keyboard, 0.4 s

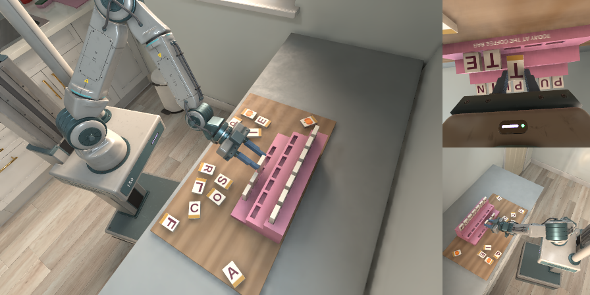R 45 622 361, 76 45 -47, 54 -3 84, 35. Base. Camera 718, -9 83 55, 99 11 0

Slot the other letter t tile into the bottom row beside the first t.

> f2 s1 k1 q1 l1 x9
